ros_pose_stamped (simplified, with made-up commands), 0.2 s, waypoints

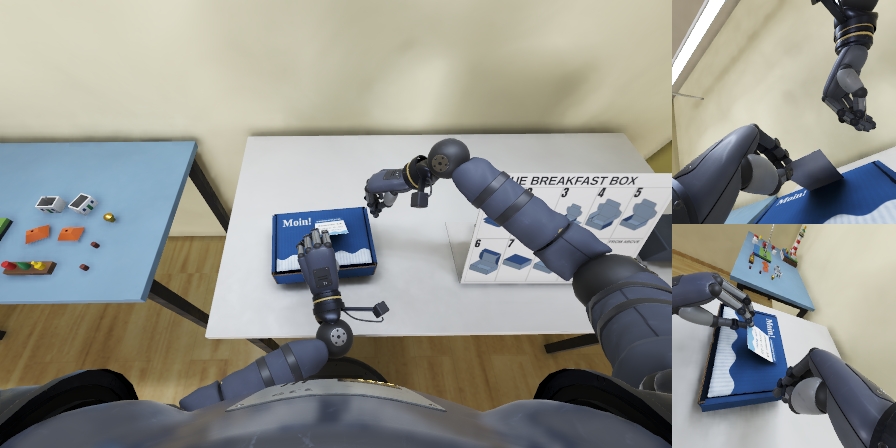R 507 -100 148, -11 4 -99, 44 90 -1, 0, tips 14 57 118, 21 45 123, 4 44 121, -12 51 122, -27 53 110. L 438 30 143, 88 11 -46, -43 -19 -88, 0, tips 16 -44 123, 21 -54 125, 4 -54 125, -12 -50 122, -28 -52 109. Base. Head 0 58. Camera 118 0 726, 52 0 -85, 0 -100 0
right_pose: {position: {x: 0.5072, y: -0.0998, z: 0.1477}, orientation: {x: -0.228, y: -0.972, z: -0.007, w: 0.058}}
right_gripper: {position: 0.0000}
right_thumb: {thumb_x: 0.0143, thumb_y: 0.0570, thumb_z: 0.1180}
right_index: {index_x: 0.0212, index_y: 0.0452, index_z: 0.1232}
right_middle: {middle_x: 0.0044, middle_y: 0.0443, middle_z: 0.1213}
right_ring: {ring_x: -0.0123, ring_y: 0.0508, ring_z: 0.1218}
right_little: {little_x: -0.0270, little_y: 0.0529, little_z: 0.1095}
left_pose: {position: {x: 0.4384, y: 0.0298, z: 0.1429}, orientation: {x: -0.678, y: 0.519, z: -0.370, w: 0.366}}
left_gripper: {position: 0.0000}
left_thumb: {thumb_x: 0.0156, thumb_y: -0.0439, thumb_z: 0.1228}
left_index: {index_x: 0.0209, index_y: -0.0544, index_z: 0.1246}
left_middle: {middle_x: 0.0039, middle_y: -0.0544, middle_z: 0.1247}
left_ring: {ring_x: -0.0125, ring_y: -0.0502, ring_z: 0.1217}
left_little: {little_x: -0.0277, little_y: -0.0523, little_z: 0.1090}
base: {forward: 0.0000, left: 0.0000, turn_left: 0.000}
head: {pan: -0.001, tilt: 1.021}

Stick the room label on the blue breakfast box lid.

right_pose: {position: {x: 0.5071, y: -0.0993, z: 0.1477}, orientation: {x: -0.222, y: -0.973, z: -0.010, w: 0.058}}
right_gripper: {position: 0.0002}
right_thumb: {thumb_x: 0.0199, thumb_y: 0.0799, thumb_z: 0.1021}
right_index: {index_x: 0.0188, index_y: 0.0284, index_z: 0.1132}
right_middle: {middle_x: 0.0050, middle_y: 0.0392, middle_z: 0.1190}
right_ring: {ring_x: -0.0127, ring_y: 0.0517, ring_z: 0.1219}
right_little: {little_x: -0.0271, little_y: 0.0537, little_z: 0.1095}
left_pose: {position: {x: 0.4244, y: 0.0305, z: 0.1229}, orientation: {x: -0.678, y: 0.520, z: -0.370, w: 0.366}}
left_thumb: {thumb_x: 0.0175, thumb_y: -0.0559, thumb_z: 0.1175}
left_index: {index_x: 0.0200, index_y: -0.0465, index_z: 0.1214}
left_middle: {middle_x: 0.0043, middle_y: -0.0487, middle_z: 0.1219}
left_ring: {ring_x: -0.0125, ring_y: -0.0501, ring_z: 0.1218}
left_little: {little_x: -0.0273, little_y: -0.0537, little_z: 0.1097}
base: {forward: 0.0001, left: 0.0000, turn_left: 0.001}
head: {pan: 0.001, tilt: 1.020}
